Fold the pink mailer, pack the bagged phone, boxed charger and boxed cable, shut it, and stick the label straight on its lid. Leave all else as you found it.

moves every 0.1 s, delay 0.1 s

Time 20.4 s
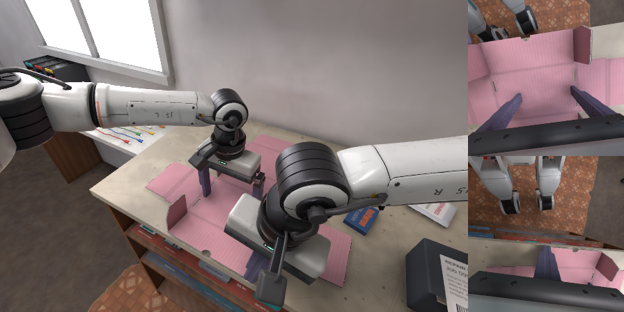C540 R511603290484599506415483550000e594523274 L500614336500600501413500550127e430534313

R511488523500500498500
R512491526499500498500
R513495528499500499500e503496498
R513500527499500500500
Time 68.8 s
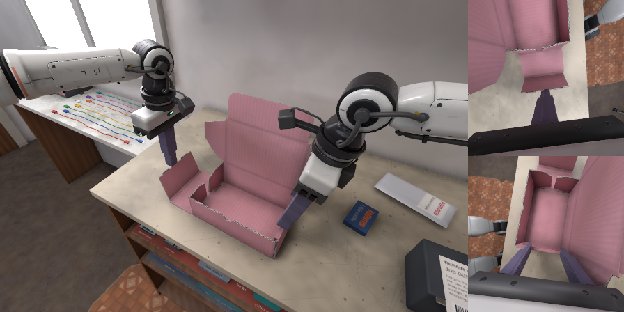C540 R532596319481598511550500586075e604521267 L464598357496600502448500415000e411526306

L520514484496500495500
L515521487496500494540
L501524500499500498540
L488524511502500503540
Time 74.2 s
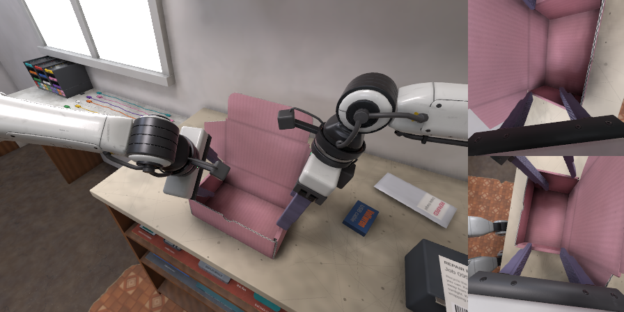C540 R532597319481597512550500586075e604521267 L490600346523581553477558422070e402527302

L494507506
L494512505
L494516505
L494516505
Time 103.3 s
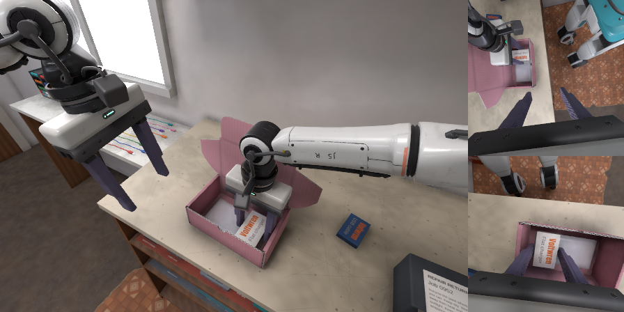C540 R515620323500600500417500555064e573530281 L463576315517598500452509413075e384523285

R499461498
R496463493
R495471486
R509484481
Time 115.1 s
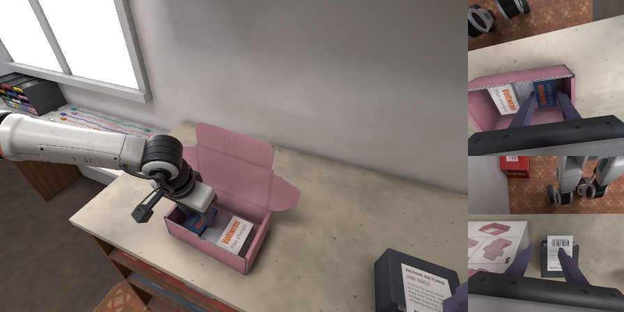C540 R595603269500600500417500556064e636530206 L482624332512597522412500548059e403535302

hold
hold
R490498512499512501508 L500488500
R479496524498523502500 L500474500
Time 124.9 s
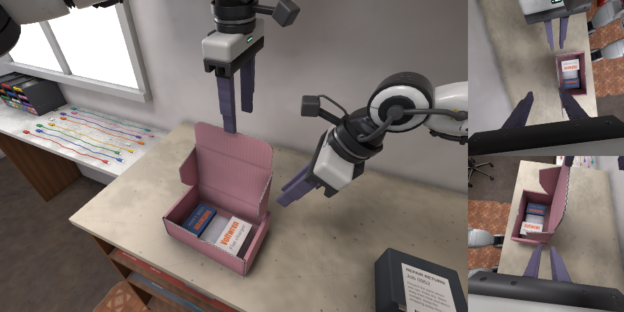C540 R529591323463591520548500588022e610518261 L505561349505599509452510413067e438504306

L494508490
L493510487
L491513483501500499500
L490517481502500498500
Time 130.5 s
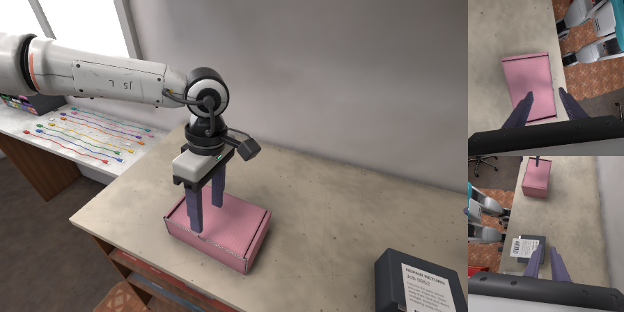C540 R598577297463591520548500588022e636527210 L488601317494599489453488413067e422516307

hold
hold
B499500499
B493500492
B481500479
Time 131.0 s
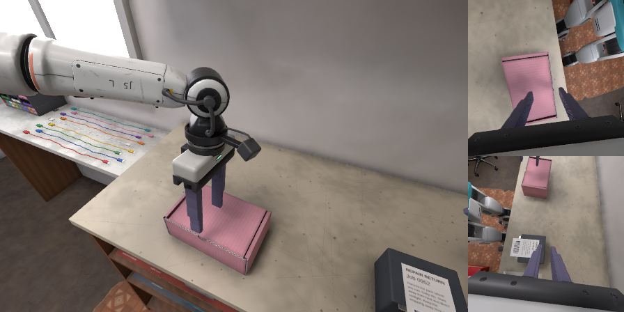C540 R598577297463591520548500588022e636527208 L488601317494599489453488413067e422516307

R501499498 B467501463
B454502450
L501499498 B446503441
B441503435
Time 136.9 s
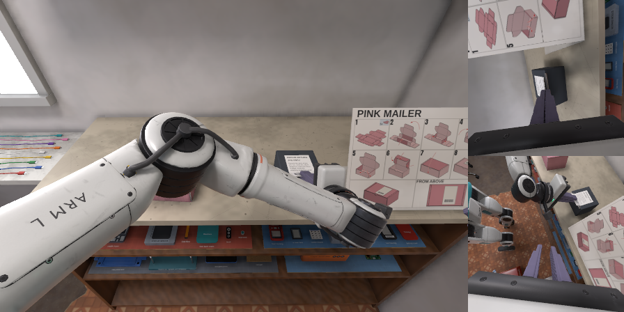C540 R598577297463591520548500588022e636527210 L552608356500548588500588452000e484543300

hold
L500500499
L500491500
L500478501
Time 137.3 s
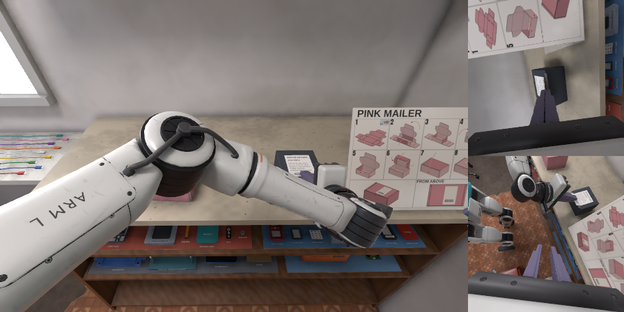C540 R598577297463591520548500588022e636527210 L551606356500549587500587451000e483542300

L500468501
L500461498
L498458497
L493462499499500500500
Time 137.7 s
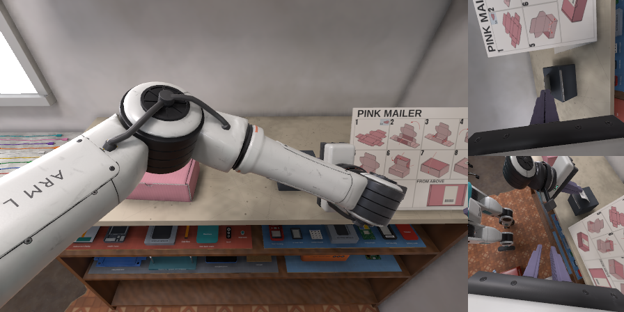C540 R598577297463591520548500588022e636527210 L551590355500550587500587450000e480531302

L485469501497500500500
L467481505496500500500
L450491507495501500500
L441498508494501500500
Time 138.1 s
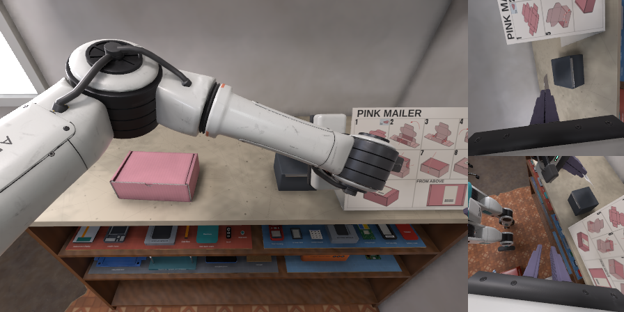C540 R598577297463591520548500588022e636527210 L537581357501555584500584445000e465523308

L440501508494501501500
L441503507494500501500
L440503507494500501500
L440502507494501500500
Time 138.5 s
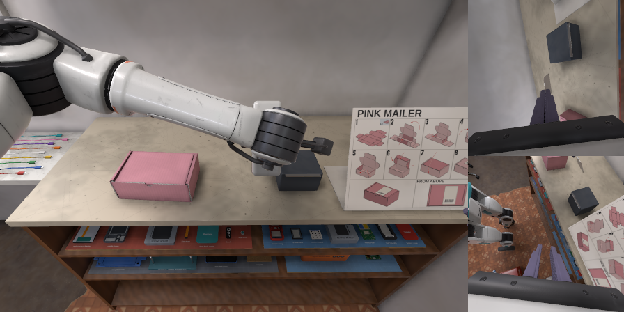C540 R598577297463591520548500588022e636527210 L511581360502562578498579438000e437520311

L440502507493501500500
L441503507493500501500e441496483
L441502507494500501500
L442501507494500500500
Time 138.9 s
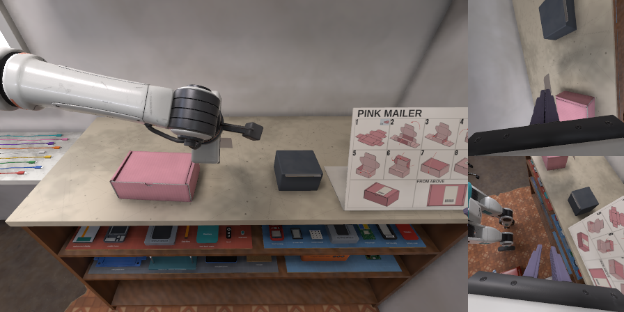C540 R598577297463591520548500588022e636527210 L485582364503569572497572431000e410519304

L441501507494501500500
L441502507494501501500
L443501506494500501500
L457501505494500501500e474505477
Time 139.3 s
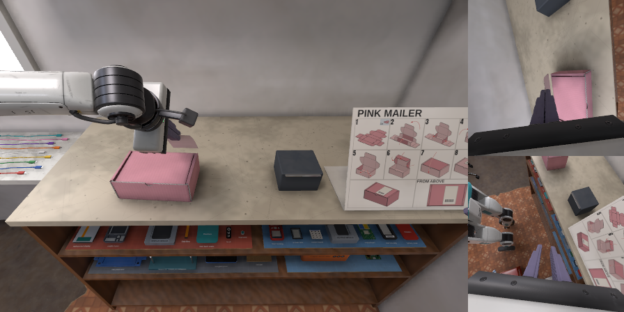C540 R598577297463591520548500588022e636527210 L459582367504575566496566425000e389523290

L472501503495501500500e486500485
L485501502
L493500501499500501500
L498500500
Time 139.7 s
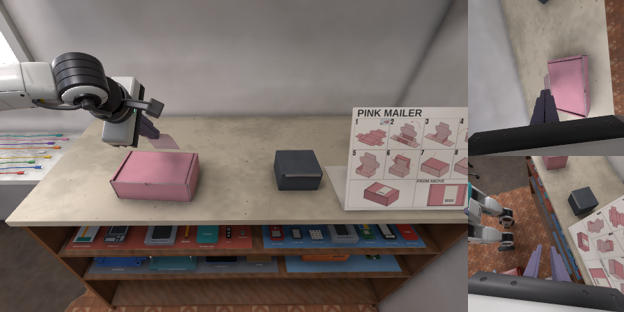C540 R598577297463591520548500588022e636527210 L451583368505579562495562422000e385523286

hold
hold
L498510500
L497520498
L497524491
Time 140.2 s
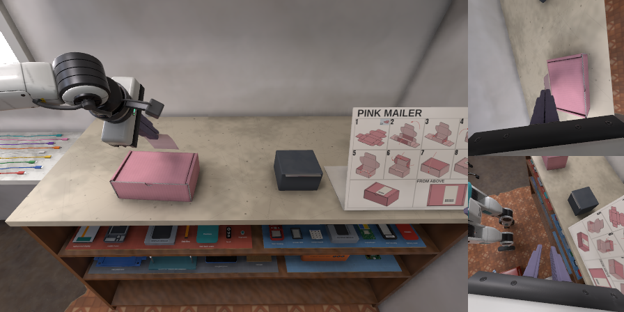C540 R598577297463591520548500588022e636527210 L450586368504579562494562422000e384525286

L498523484
L500521484
L500518487
L500512492
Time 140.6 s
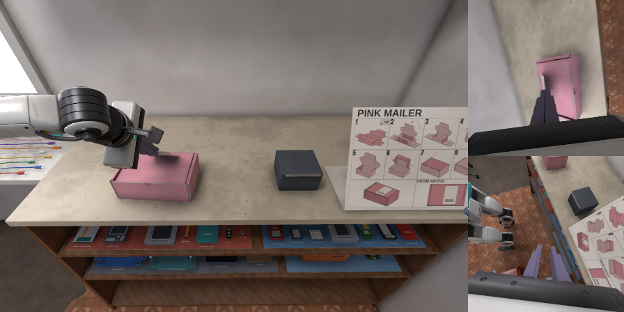C540 R598577297463591520548500588022e636527210 L450595362504578562494562422000e382528284

L500506497
L499502499499500500500
hold
hold
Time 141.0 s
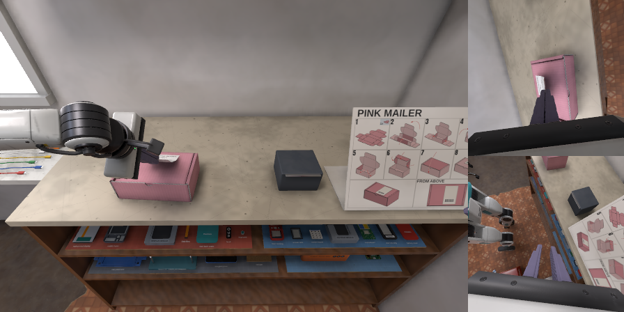C540 R598577297463591520548500588022e636527210 L450598360504579561494561421000e382529284

hold
L501500503
L501501505
L500507502
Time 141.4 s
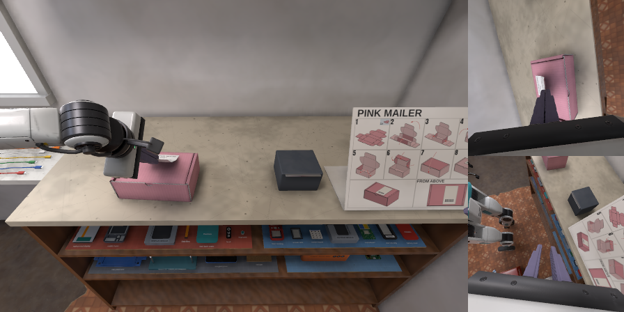C540 R598577297463591520548500588022e636527210 L450598361504579561495561421000e383529285

L500512497
L500513496
L500512496
L500512496
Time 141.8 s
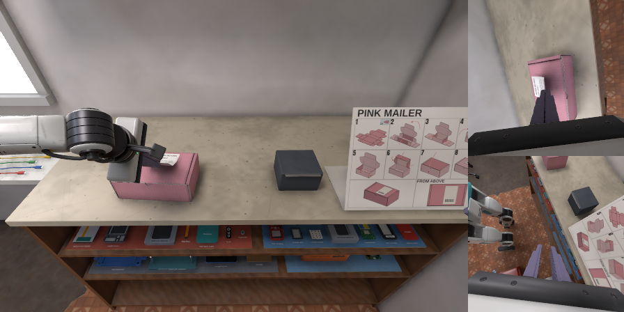C540 R598577297463591520548500588022e636527210 L450602360504579561494561421000e383531285

L500510496500500500518
L500506497
hold
hold
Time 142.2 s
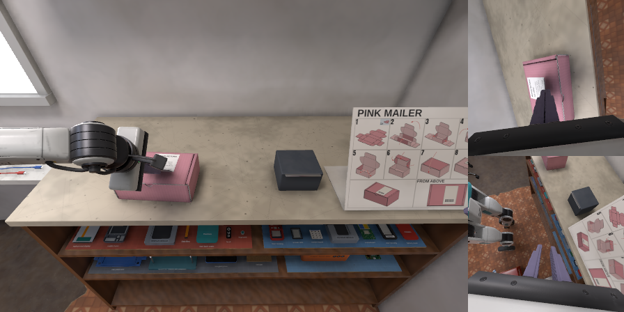C540 R598577297463591520548500588022e636527210 L450606359504579561494562421001e383532285

hold
hold
L500499499
L499496495498500500500
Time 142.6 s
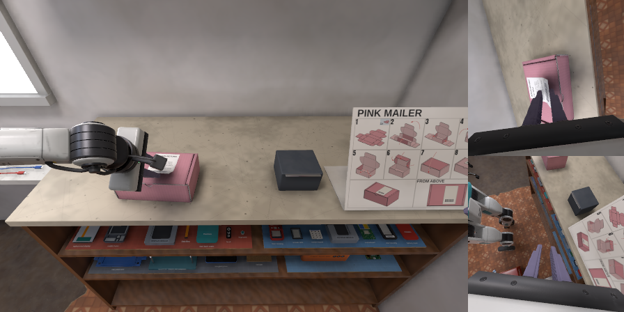C540 R598577297463591520548500588022e636527210 L450606359504579561494561421018e383532285

L499492491495500500512e498492497
L499489488488500501500
L499488489481500501526
L500492500475500502500
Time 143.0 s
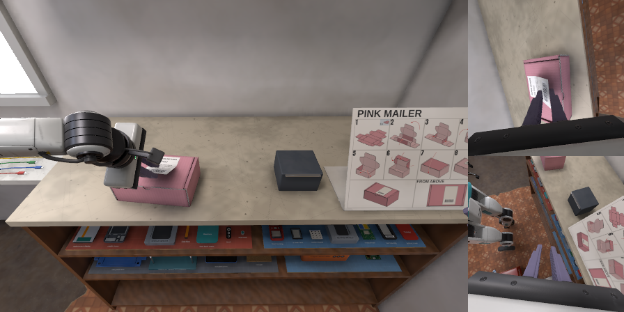C540 R598577297463591520548500588022e636527210 L449602355503586550494550414033e383528285

L501498510473500502500
L503503511479500501500
L502505508489500500500
L500504504496500500500
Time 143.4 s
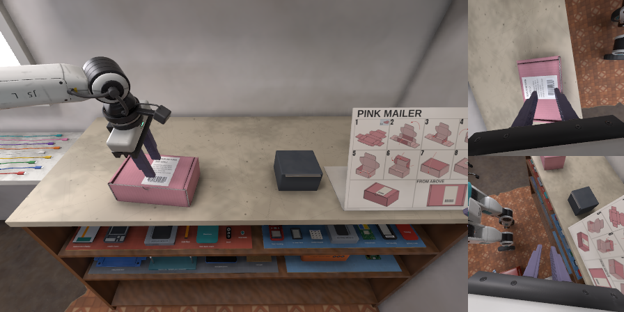C540 R598578297463591520548500588022e636527210 L450602358501598519493519402044e394524295

hold
hold
hold
L501508500493503501500
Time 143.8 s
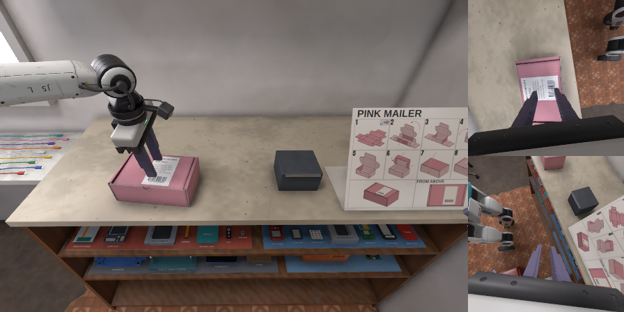C540 R598577297463591520548500588022e636527210 L450603359501599517493517402044e395525296

L502515500487505501500
L502517501490504500500
L501515501
L500513501
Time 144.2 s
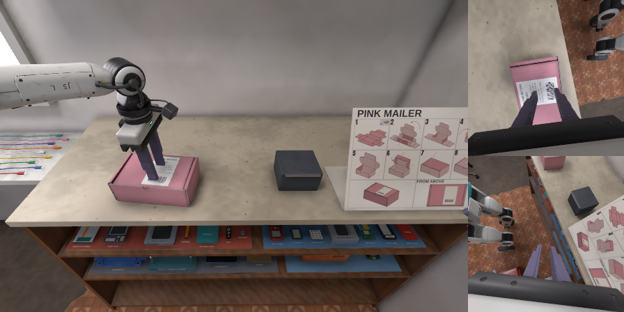C540 R598577297463591520548500588022e636527210 L450609359501600503488504401044e401527300

L500511501
L500507500
L500503500
L500498501
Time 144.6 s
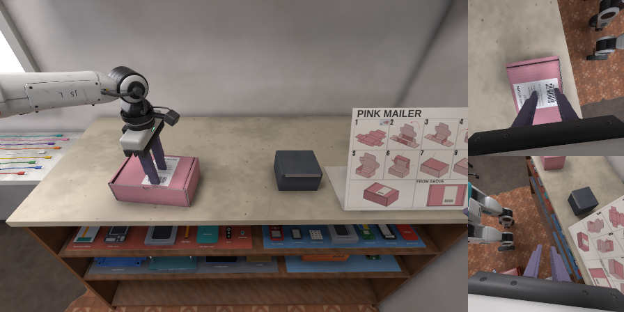C540 R598577297463591520548500588022e636527210 L450611359501600504488504401044e402528301

L500493503
L501492511
L502498518e515499509
L502506513e512500507
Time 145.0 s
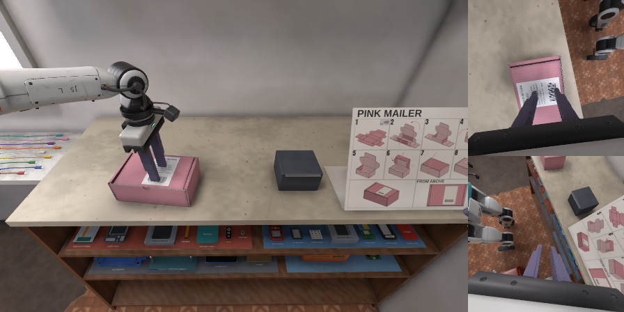C540 R598577297463591520548500588022e636527210 L451609362501600504488504401044e405528303

L501510505
L499507500
L499504500
L499499501
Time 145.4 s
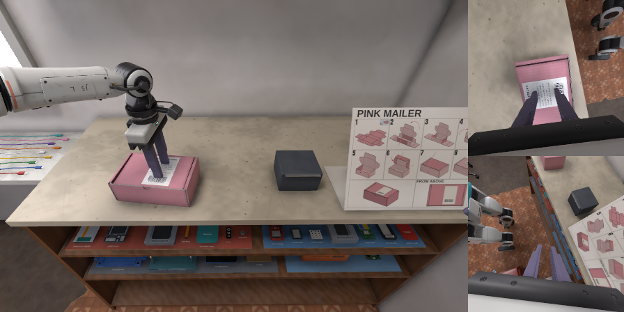C540 R598577297463591520548500588022e636527210 L451611365501600504488504401044e406528304

L499493503
L501493511
L503498518
L502506513
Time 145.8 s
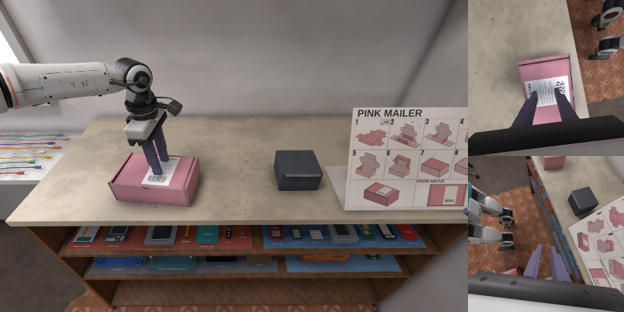C540 R598577297463591520548500588022e636527210 L451609368501600504488504401044e410528305

L500510505
L499508501
hold
hold
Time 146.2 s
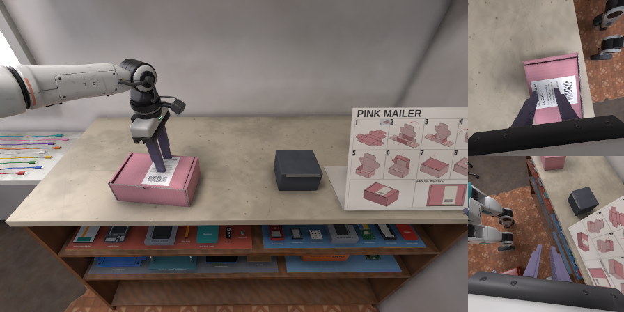C540 R598577297463591520548500588022e636527211 L452611371501600504488504401044e411529306

L499491500
L499477500500500500540
L498467499501500500540
L495466495500500500540
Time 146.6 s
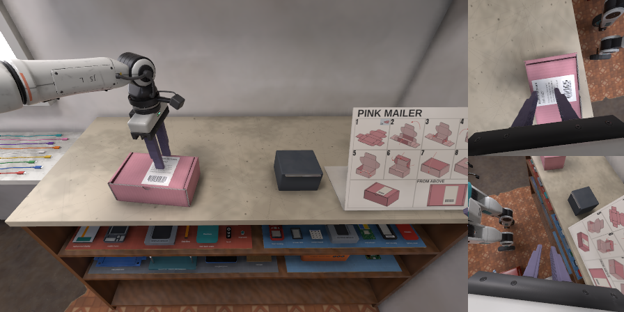C540 R598577297463591520548500588022e636527210 L451604370501600504488504401044e410526305

L486466486500500500540
L476466478500500500536
L471466473
L471469472
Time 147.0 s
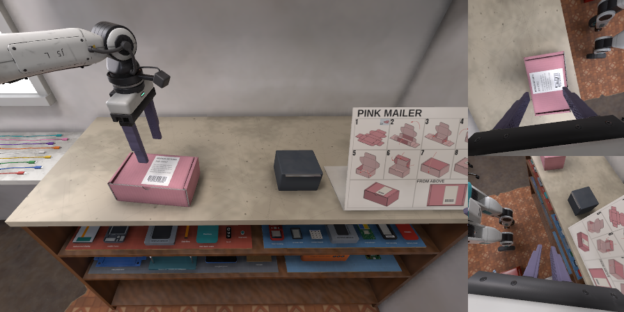C540 R598577297463591520548500588022e636527210 L444589363501600505488505401090e398520297

L478477479e479492481
L486486486
L492493492
L496497497
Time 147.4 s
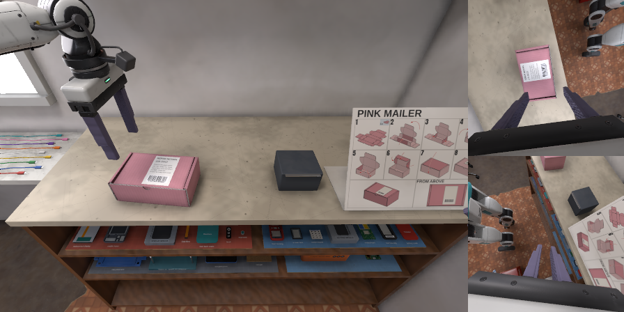C540 R598577297463591520548500588022e636527210 L435580355501600505488505401090e391518291

L499498499
L500499500
L500500500
hold
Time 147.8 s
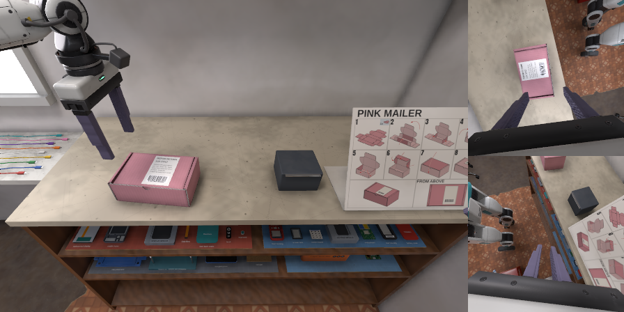C540 R598577297463591520548500588022e636527210 L435579355501600504488504401090e391518291

hold
hold
hold
hold
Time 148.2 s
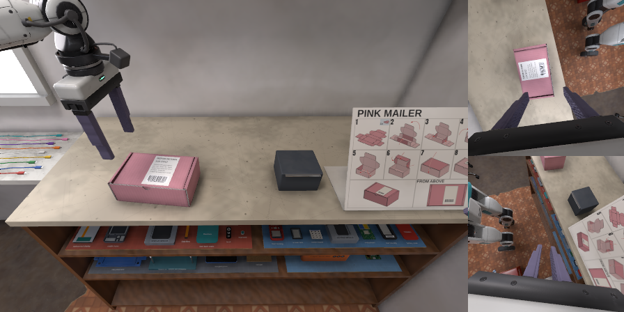C540 R598577297463591520548500588022e636527210 L435580355501600504488504401090e391518291

hold
hold
hold
hold
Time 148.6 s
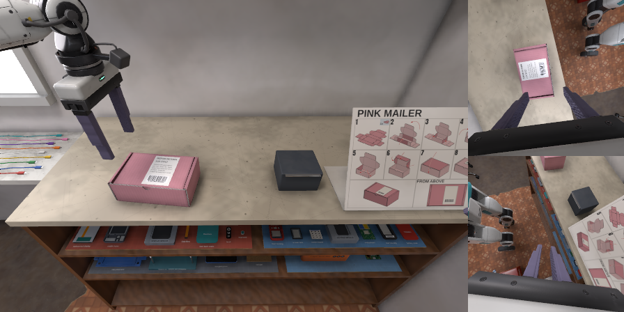C540 R598577297463591520548500588022e636527210 L435580355501600504488504401090e391518291

done
